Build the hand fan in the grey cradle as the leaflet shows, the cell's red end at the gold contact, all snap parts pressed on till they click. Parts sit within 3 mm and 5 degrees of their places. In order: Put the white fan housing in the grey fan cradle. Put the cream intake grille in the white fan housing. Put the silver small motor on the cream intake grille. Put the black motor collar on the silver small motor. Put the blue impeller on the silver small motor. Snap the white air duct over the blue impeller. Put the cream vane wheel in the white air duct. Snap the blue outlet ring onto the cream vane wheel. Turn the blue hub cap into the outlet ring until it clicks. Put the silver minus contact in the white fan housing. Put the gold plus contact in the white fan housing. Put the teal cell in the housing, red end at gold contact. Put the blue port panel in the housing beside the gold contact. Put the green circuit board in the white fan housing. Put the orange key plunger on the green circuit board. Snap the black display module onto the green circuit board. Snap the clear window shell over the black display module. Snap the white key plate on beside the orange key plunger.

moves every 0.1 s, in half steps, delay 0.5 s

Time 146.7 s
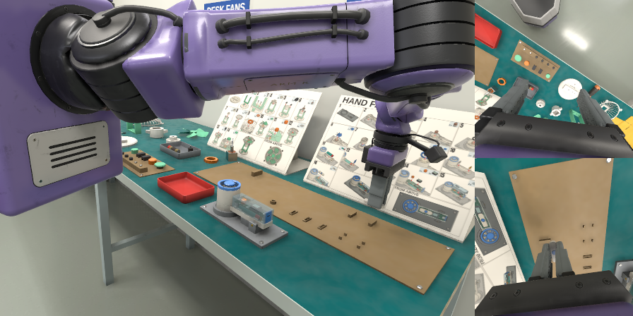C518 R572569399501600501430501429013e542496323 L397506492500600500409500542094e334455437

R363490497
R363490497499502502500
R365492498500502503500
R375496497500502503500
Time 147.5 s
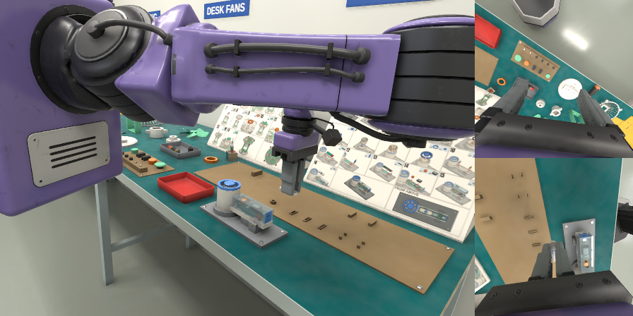C518 R527565399501600500428501431013e541500317 L397506492500600500409500542094e334455437

hold
R498500499
hold
hold
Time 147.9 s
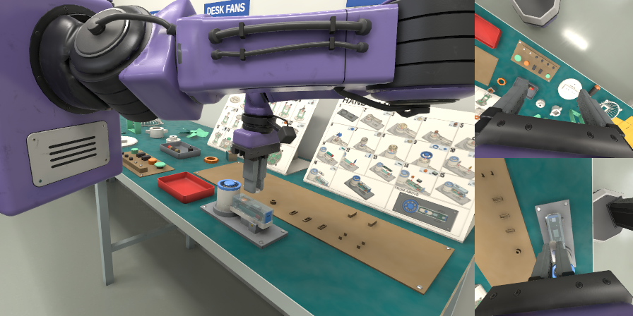C518 R510567399501600500427501432013e542494323 L397506492500600500409500542094e334455437

R500508500
R500518500
R500524500
R500524500
R500522500
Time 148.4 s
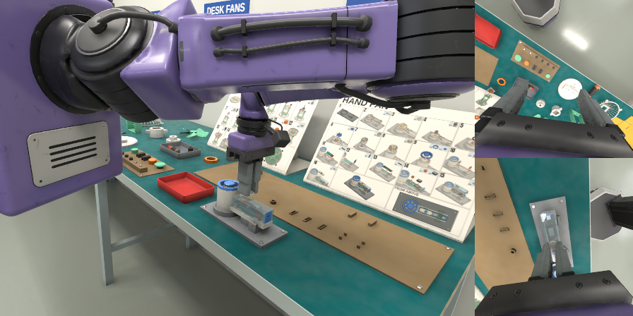C518 R510567398500600500427500432013e542494323 L397506492500600500409500542094e334455437

R500520500
hold
hold
R500514500
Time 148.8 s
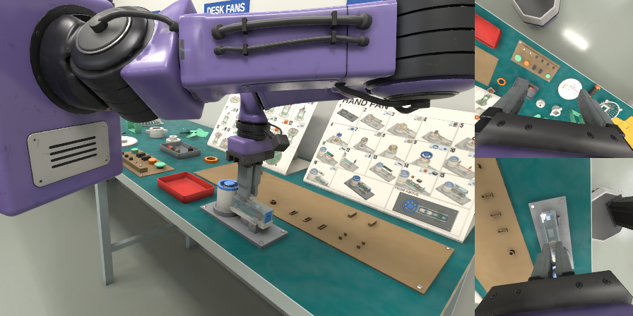C518 R510571399500600500427500432013e542494324 L397506492500600500409500542094e334455437

R500508500
R500502500
R500496500
hold
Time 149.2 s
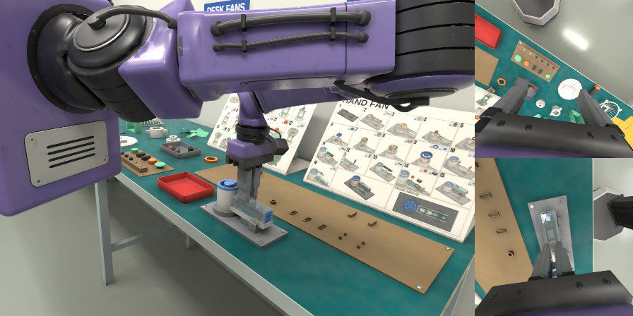C518 R510571398500600501427501432013e542494324 L397506492500600500409500542094e334455437

hold
hold
R500496500500500500510
R500496500500500500508
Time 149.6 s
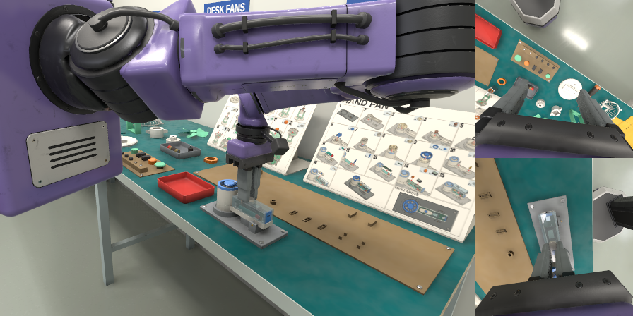C518 R510571398500600500427500432013e542494324 L397506492500600500409500542094e334456437

hold
hold
R500494500
R500480500
R502456501
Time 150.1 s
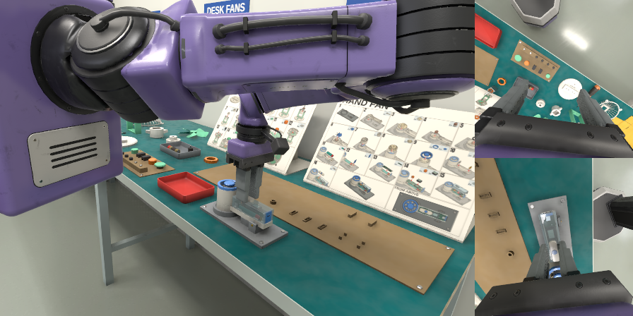C518 R510571399500600500427500432022e542494324 L397506492500600500409500542094e334455437

R502428504
R509410509
R515402513
R517412517500500500529
R514434515
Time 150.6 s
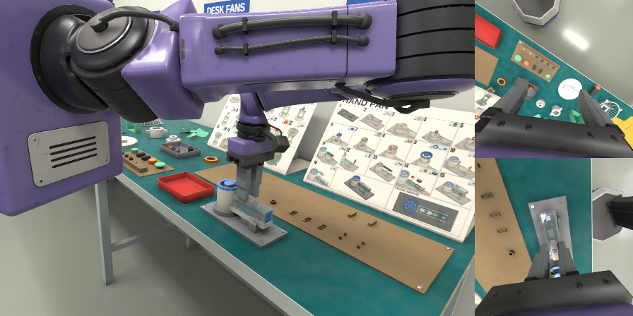C518 R510568399500600500427500432021e542494323 L397506492500600500409500542094e334455437

R510460510
R507480505
hold
hold
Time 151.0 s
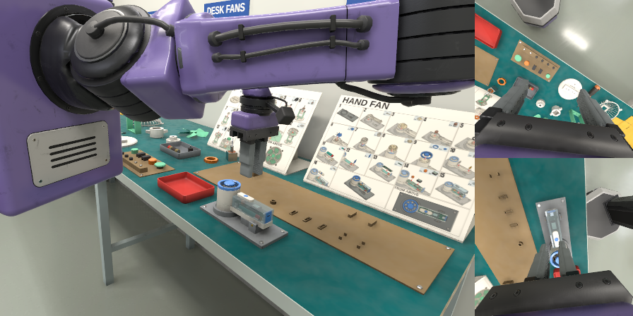C518 R512553400500600501427500432021e541491322 L397506492500600500409500542094e334455437

hold
hold
hold
hold
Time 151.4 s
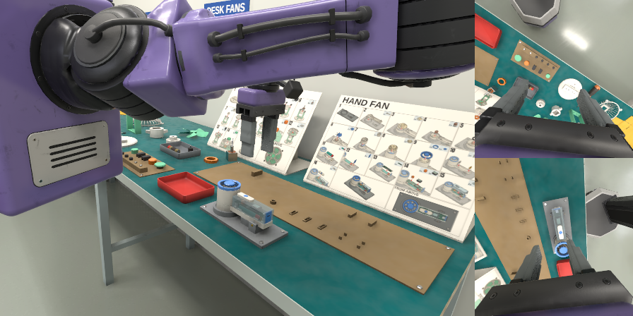C518 R513546402500600501427500432050e541489322 L397506492500600500409500542094e334455437

hold
hold
hold
hold
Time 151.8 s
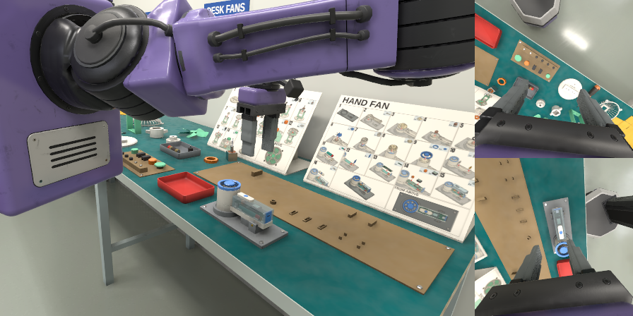C518 R513545402500600500427500432050e541489322 L397506492500600500409500542094e334455437

hold
hold
hold
hold
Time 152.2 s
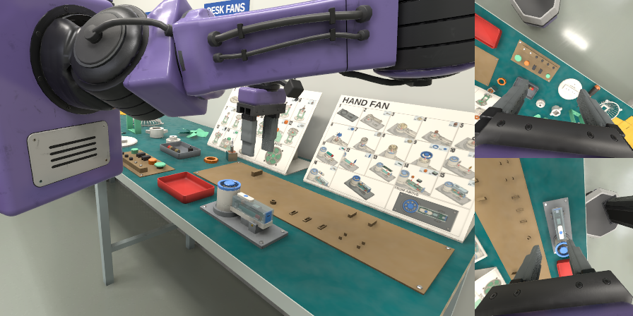C518 R513546402500600500427500432050e541489322 L397506492500600500409500542094e334455437

done
